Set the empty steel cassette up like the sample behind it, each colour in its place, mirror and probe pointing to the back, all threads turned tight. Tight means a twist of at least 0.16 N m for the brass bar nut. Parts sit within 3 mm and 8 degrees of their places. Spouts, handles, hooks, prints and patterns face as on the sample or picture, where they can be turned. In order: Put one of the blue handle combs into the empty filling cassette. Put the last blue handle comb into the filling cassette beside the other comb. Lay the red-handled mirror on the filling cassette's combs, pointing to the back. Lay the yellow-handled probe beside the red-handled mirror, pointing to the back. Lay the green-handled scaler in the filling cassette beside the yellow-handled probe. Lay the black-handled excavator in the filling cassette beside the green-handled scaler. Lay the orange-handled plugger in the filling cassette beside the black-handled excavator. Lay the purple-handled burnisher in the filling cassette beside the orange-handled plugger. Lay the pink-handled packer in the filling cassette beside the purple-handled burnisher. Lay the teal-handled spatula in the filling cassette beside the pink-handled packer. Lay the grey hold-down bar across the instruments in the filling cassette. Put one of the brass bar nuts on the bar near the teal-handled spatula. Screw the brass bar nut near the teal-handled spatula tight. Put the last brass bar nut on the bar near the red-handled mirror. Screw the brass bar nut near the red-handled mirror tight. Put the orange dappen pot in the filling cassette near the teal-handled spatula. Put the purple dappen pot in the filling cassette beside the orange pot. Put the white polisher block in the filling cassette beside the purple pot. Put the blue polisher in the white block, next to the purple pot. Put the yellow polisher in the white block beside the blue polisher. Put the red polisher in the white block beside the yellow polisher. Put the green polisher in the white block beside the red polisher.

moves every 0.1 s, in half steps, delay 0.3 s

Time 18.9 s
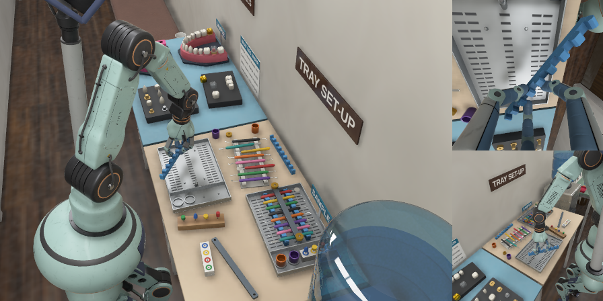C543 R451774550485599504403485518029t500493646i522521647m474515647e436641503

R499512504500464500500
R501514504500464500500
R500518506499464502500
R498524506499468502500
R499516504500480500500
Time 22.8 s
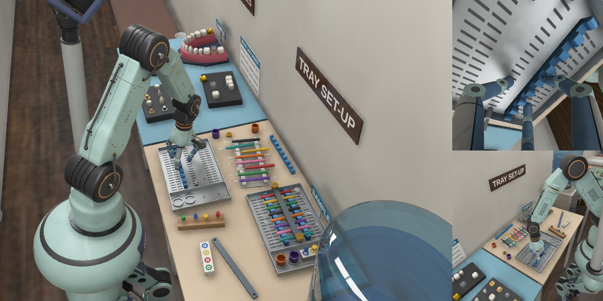C543 R450787552483598492409481463058t500465646i534521647m469518647e442650516

Ri492494498
Ri492494498
Ri491494498
R500500500t500498500i491493497
Ri490493497
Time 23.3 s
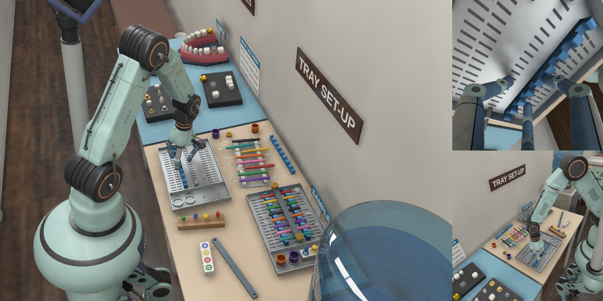C543 R450787552483598492409481463057t500465647i534520647m469518647e442650516

hold
Ri491494497
Rt500497500i492495498m498501500
Ri493495498
hold
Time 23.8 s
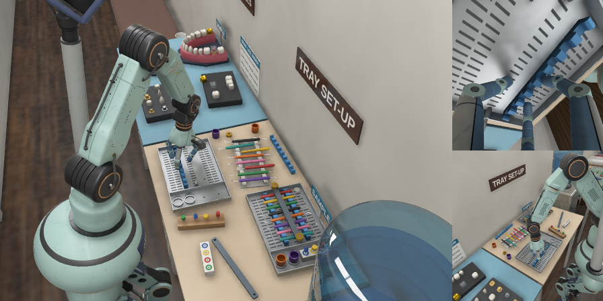C543 R450787551483598491409481463056t500464647i532518647m469518647e442650516

hold
R504486507i493496498
R510472509500504500500
R522466509500516500500t500501500
R534468506502528501500i499498500
R538474505502534501500i504502501
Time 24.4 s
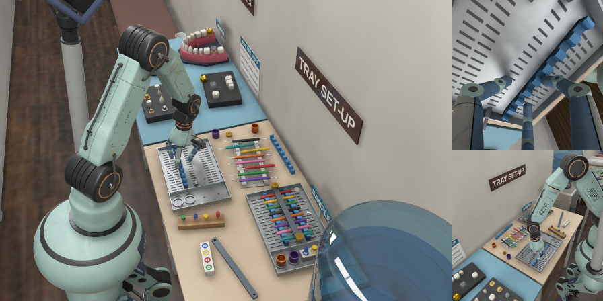C543 R450785552483598492409481463057t500461647i529517646m468519647e441649514

R538480505502536499500t500501500i506504502
R536484504502538499500
R536486504501536498500
R536488504500536500500i502501500
R536490504502538501500
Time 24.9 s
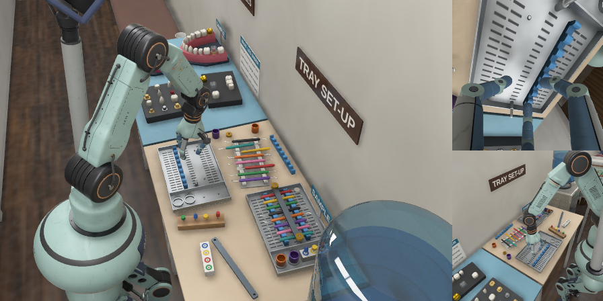C543 R459777554482598498402482490057t500462647i530517646m468519647e443647509

R536492504502538499500
R536492504501536498500
R537492502501536498500
R536494504502536499500
R536494504502538499500
